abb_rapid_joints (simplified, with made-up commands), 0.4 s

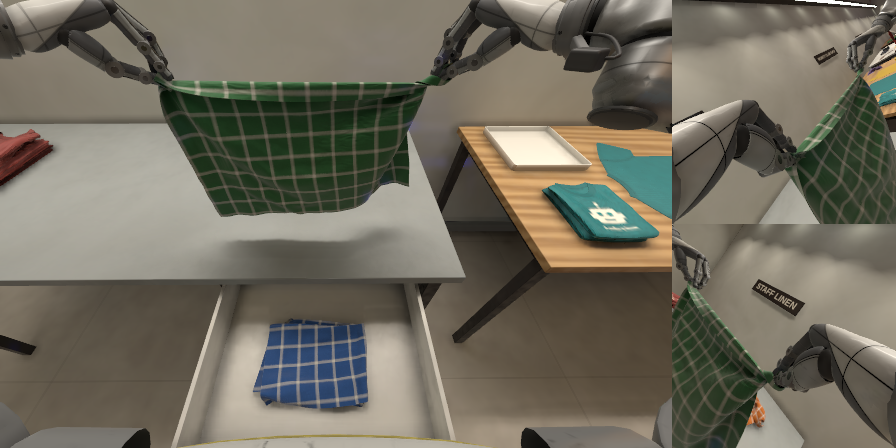R joints 60 86 -38 136 58 -37 50, 587 -176 1221, 47 38 -80, 62 51 60, 0, tips 18 46 135, 25 57 136, 6 55 137, -11 51 131. L joints 125 104 -127 117 -4 16 106, 582 283 1219, 44 -42 -80, -58 55 -60, 0, tips 17 -41 134, 26 -54 136, 6 -53 136, -11 -51 132. Torso joints 668. Base. Head 0 49. Camera 132 0 1364, 66 0 -75, 0 -100 0
T_ROB_R: MoveAbsJ [60.5,85.5,-38.4,136.0,58.4,-36.6,50.4], v10, fine, tool0;
T_ROB_R: g_MoveTo 0.0;
T_ROB_R: Set_thumb [17.7,46.3,135.3];
T_ROB_R: Set_index [24.8,56.6,135.7];
T_ROB_R: Set_middle [6.4,54.7,136.5];
T_ROB_R: Set_ring [-11.3,51.2,131.4];
T_ROB_L: MoveAbsJ [125.3,104.2,-127.1,117.3,-3.8,16.1,105.9], v10, fine, tool0;
T_ROB_L: g_MoveTo 0.0;
T_ROB_L: Set_thumb [17.0,-41.0,134.3];
T_ROB_L: Set_index [26.4,-53.6,135.5];
T_ROB_L: Set_middle [6.4,-53.3,136.3];
T_ROB_L: Set_ring [-11.1,-51.4,131.5];
Set_torso [667.6];
Set_base [0.0,0.0,0.0];
Set_head [-0.1,48.6];

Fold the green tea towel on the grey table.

T_ROB_R: MoveAbsJ [60.5,85.6,-38.4,136.0,58.5,-36.5,50.3], v10, fine, tool0;
T_ROB_R: Set_thumb [19.6,63.8,128.5];
T_ROB_R: Set_index [22.7,46.8,131.9];
T_ROB_R: Set_middle [5.9,47.2,132.7];
T_ROB_R: Set_ring [-11.4,51.5,131.4];
T_ROB_L: MoveAbsJ [125.4,104.2,-127.1,117.2,-3.9,16.2,106.0], v10, fine, tool0;
T_ROB_L: Set_thumb [18.6,-59.0,127.6];
T_ROB_L: Set_index [22.0,-43.2,131.4];
T_ROB_L: Set_middle [5.6,-46.4,132.8];
T_ROB_L: Set_ring [-11.1,-51.4,131.6];
Set_head [0.0,48.6];
